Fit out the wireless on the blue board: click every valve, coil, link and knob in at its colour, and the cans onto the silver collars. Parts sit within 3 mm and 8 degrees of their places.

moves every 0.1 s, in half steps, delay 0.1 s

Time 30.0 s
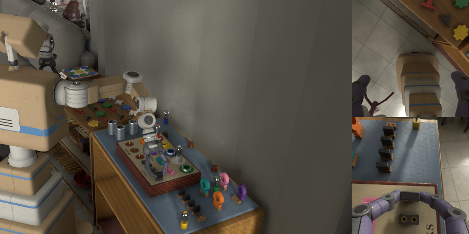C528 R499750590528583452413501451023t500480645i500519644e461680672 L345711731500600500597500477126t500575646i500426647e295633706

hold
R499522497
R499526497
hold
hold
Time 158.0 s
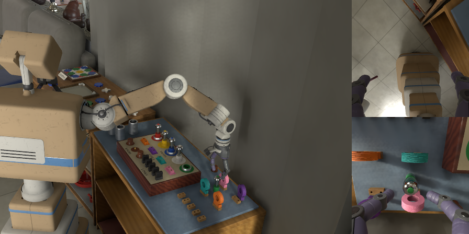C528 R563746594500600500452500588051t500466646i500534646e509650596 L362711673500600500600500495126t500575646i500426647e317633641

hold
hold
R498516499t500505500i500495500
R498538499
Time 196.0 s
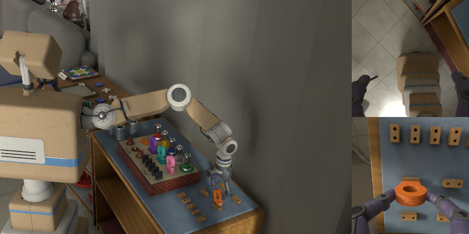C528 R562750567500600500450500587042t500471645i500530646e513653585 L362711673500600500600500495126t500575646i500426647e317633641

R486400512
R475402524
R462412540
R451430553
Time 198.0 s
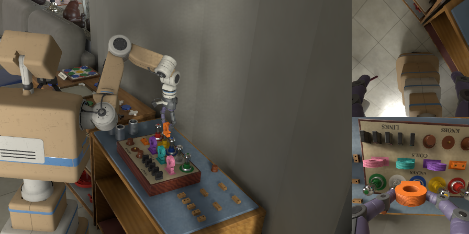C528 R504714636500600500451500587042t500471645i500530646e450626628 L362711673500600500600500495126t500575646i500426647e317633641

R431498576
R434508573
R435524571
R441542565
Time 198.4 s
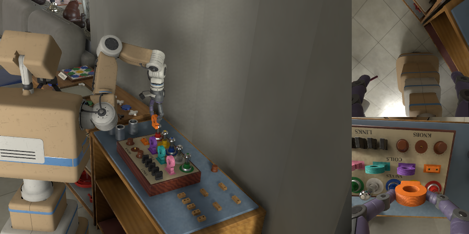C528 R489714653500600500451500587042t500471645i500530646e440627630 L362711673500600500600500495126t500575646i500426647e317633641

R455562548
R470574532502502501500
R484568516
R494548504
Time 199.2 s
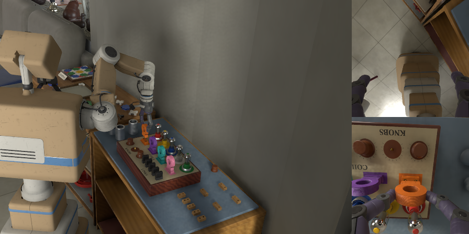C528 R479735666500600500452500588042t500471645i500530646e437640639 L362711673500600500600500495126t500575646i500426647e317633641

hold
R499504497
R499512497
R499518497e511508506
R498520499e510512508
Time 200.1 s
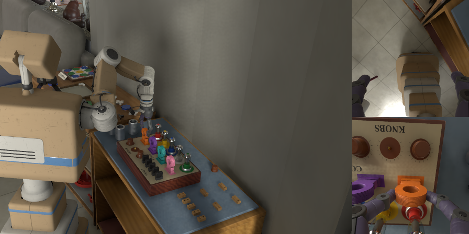C528 R479741666500600501452499588042t500471645i500530646e438643641 L361711673500600500600500495126t500575646i500426647e317633641

R498528499
hold
hold
hold
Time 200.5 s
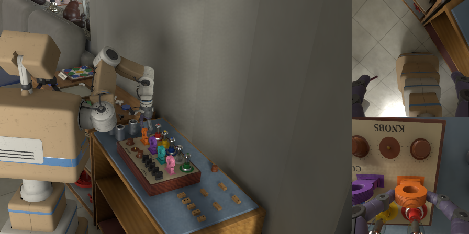C528 R479741666501600501452500588042t500471645i500530645e438643641 L361711673500600500600500495126t500575646i500426647e317633641

R499510497
R499496497
R499494497
R499492497
hold
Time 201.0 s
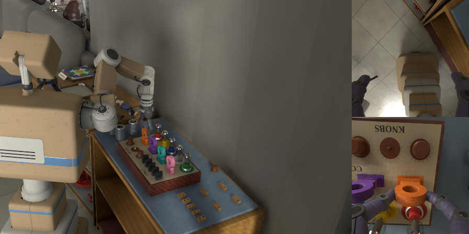C528 R479741666500600500452500588042t500471645i500529645e438643640 L362711674500600500600500495126t500575646i500426647e317633641

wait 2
R499496497t500524492i500465487
Rt500508498i500487497
R499494497t500499500i500501500
R499486497500498500500t500497500i500503500
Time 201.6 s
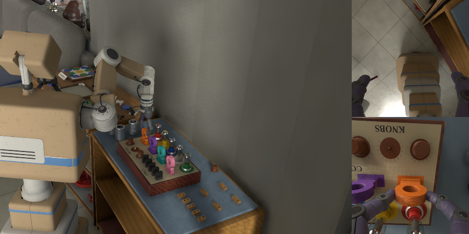C528 R479741666500600500452499588043t500470645i500530646e438642640 L362711673500600500600500495126t500575646i500426647e317633641

R499466497500496500500t500496500i500504500
R504444495503494499500t500492500i500507500
R521426488503490497500t500493501
R542422480502488494500
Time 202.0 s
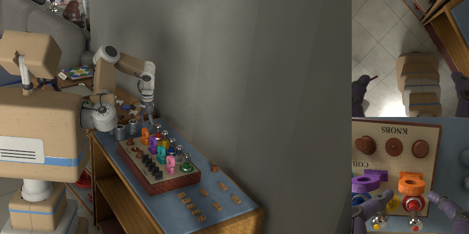C528 R481730665501600502448499585057t500463645i500537646e437636637 L362711673500600500600500495126t500575646i500426647e317633641

R568448472502488494500
R585482467504486495500
R591508465504486495500i500500501
R595520461502486494500
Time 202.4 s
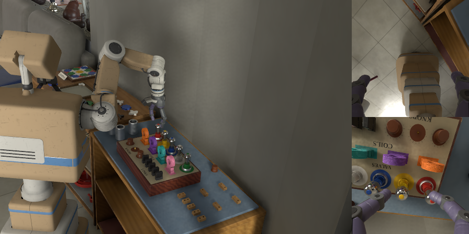C528 R499725659504600505439499579061t500461646i500539646e447634636 L362711673500600500600500495126t500575646i500426647e317633641

R592526463504488495500
R590526464504488493500
R588526463504486493500
R590528462504486493500
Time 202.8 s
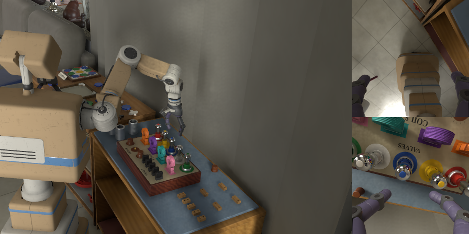C528 R517730652507600507432499574061t500461646i500538647e460638636 L362711673500600500600500495126t500575646i500426647e317633641

R590528464504486495500
R592528463504486495500
R590528464506488494500
R590530464506488494500
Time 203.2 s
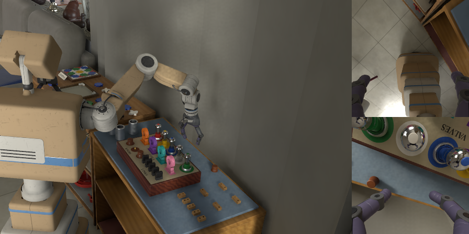C528 R540738643509599511424499565061t500461646i500538647e483647631 L362711673500600500600500495126t500575646i500426647e317633641

R585536465506486494500
R582544468506486494500
R575554470506488496500
R563562474506488496500
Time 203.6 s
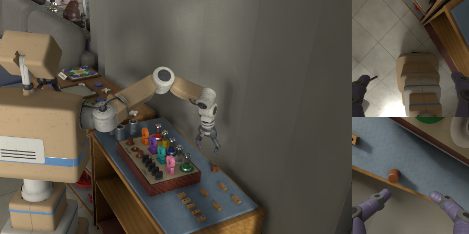C528 R556747637510598515418500558061t500461646i500538647e496655623 L362711673500600500600500495126t500575646i500426647e317633641

R539558483506490496500
R519546494504494495500
R505526497503496497500
hold
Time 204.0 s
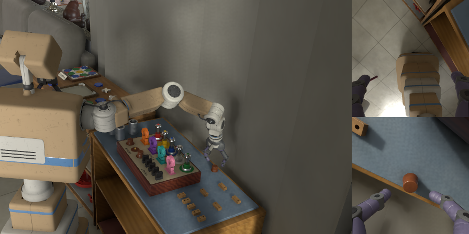C528 R565760633511598519415500552061t500461646i500538647e506668614 L362711674500600500600500495126t500575646i500426647e316633641

hold
hold
hold
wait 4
R496510499t500505500i500495500
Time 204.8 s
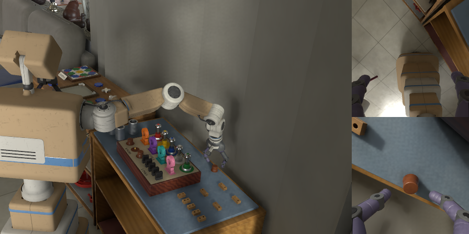C528 R565760634512597519415500552061t500461646i500538647e506668614 L362711673500600500600500495126t500575646i500426647e317633641

R496524499
R497524497t500505500i500495500
R497516497t500505500i500495500
R497506497t500505500i500494500
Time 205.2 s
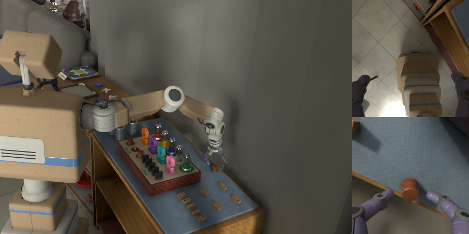C528 R564765634512597519415500552051t500466646i500534647e507671613 L362711673500600500600500495126t500575646i500426647e317633641

Rt500505500i500494500
R496496499t500505500i500494500
Rt500505500i500494500
Rt500505500i500494500
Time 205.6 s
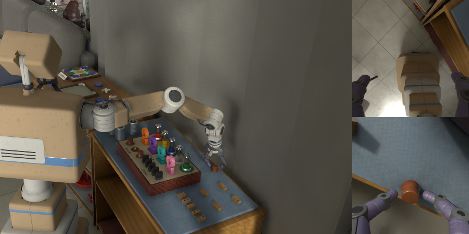C528 R564766634512597519415500552038t500472646i500527647e507672613 L362711673500600500600500495126t500575646i500426647e317633641

Rt500505500i500494500
Rt500505500i500494500
Rt500505500i500494500
Rt500505500i500494500
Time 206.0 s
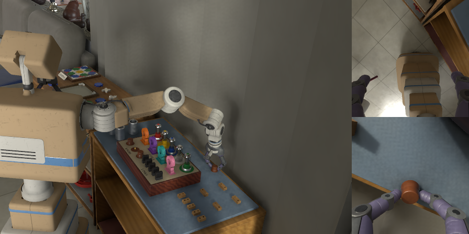C528 R564766634512597519415500552024t500479646i500520647e507672613 L362711673500600500600500495126t500575646i500426647e317633641

Rt500506498i500490497
Rt500517493i500474488
Rt500527486i500460476
R497494497t500530484i500458473
R497478497500498500500t500530484i500457473
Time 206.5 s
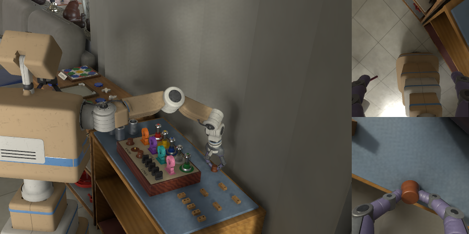C528 R564766634512597519415500552020t500481646i500518647e507672613 L362711673500600500600500495126t500575646i500426647e317633641

R496456499500494500500
R492430499500486500500t500529485
R488410498500476500500
R477398499500472500500
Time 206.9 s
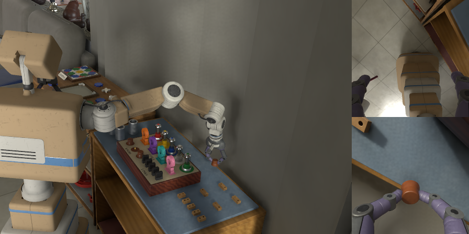C528 R564755634510597520411500545020t500482645i500518647e506667614 L362711673500600500600500495126t500575646i500426647e317633641

R464400501500470500500
R446408505500470500500e465434518
R428418508500468500500e452430524
R413440509499468502500e440436529
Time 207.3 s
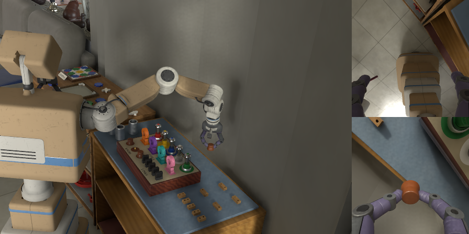C528 R555735635506597522403501525020t500482645i500518647e500652616 L362711673500600500600500495126t500575646i500426647e317633641

R400460510497470501500e432446535
R395476512497470501500e427456535
R391484513499468502500e427468535
R391486511499468502500e428468527
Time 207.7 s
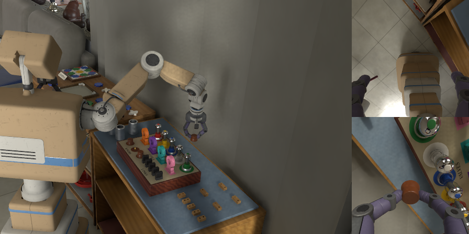C528 R531727639501597523400501499020t500482645i500518647e481637626 L362711674500600500600500495126t500575646i500426647e317633641

R391486511499470502500e423470523
R389486512499470502500e419478524
R391486513497468501500e419488524
R391488513497468501500e417488517
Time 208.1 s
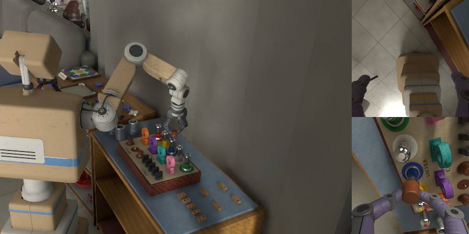C528 R511724641496597523402501480020t500482645i500518647e468633630 L362711673500600500600500495126t500575646i500426647e317633641

R391490511499470502500e420480501
R391496511499468502500e421484497
R393506511499468502500e421498504
R400524511499470502500e430516515
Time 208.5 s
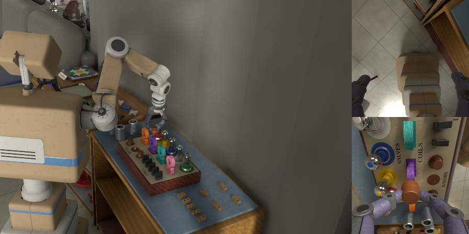C528 R488723644491597521410501457020t500482645i500518647e449629631 L362711673500600500600500495126t500575646i500426647e317633641

R408544510499470502500e440532523
R432562507500472500500e465544529
R454572504500474500500
R475566500499478502500
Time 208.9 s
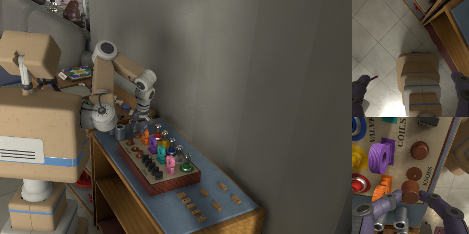C528 R470735647487598518421501439020t500482645i500518647e436635635 L362711674500600500600500495126t500575646i500426647e317633641

R488550498502484501500
R494526498502492501500
R497506497
hold
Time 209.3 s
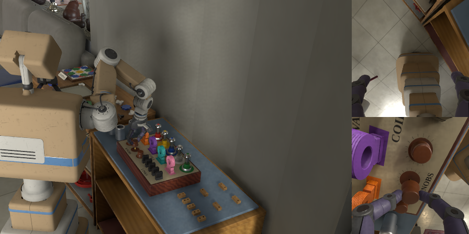C528 R468745647484597516428500431020t500482645i500518647e437643641 L362711673500600500600500495126t500575646i500426647e317633641

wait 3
R501498498
R503498499
hold
R499496497
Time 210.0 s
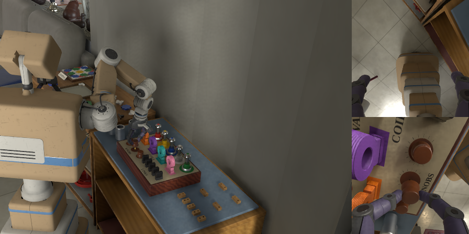C528 R468745647484597516427500431020t500482645i500518647e438643641 L362711673500600500600500495126t500575646i500426647e317633641

hold
hold
R499504497
R499514497
R499520497
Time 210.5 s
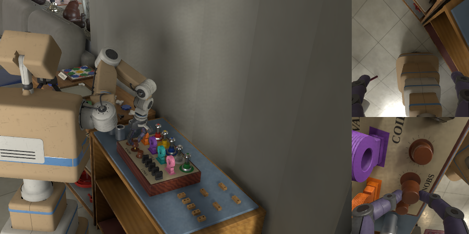C528 R468746647484597516427500431020t500482645i500518647e438644641 L362711673500600500600500495126t500575646i500426647e317633641

R497522497
R496524499
R498526499
R499522497
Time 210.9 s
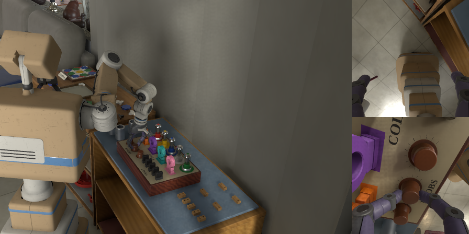C528 R468751647484597517428500431020t500482645i500518646e440648643 L362711673500600500600500495126t500575646i500426647e317633641

R497526497
R499526497
R498524499
Ri500459476
hold
